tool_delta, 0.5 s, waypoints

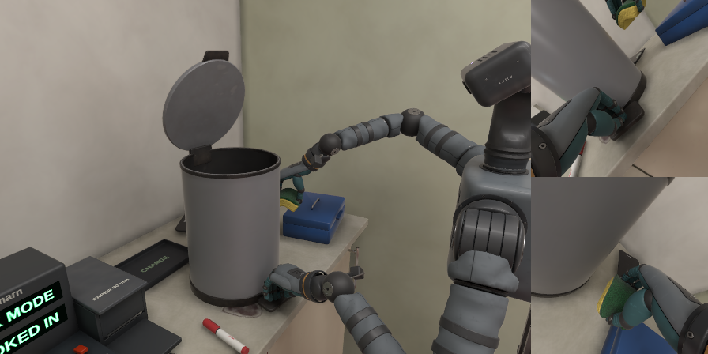R 57 426 1012, -10 100 2, -95 -10 30, 56, tips 15 10 125, 21 81 125, 4 82 125, -13 78 122, -28 77 110. L 32 568 753, -34 89 31, 53 45 -72, 0, tips 15 -50 122, 22 -55 126, 4 -50 124, -13 -51 122, -27 -53 110. Camera 594, 0 32 95, 100 1 0

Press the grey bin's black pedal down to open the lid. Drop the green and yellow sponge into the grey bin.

R501501377500500500488t500509499i500496500m500499499r500497500l500500500 L500504507498500499500t502491495i498513495m500504498r500500500l500500500
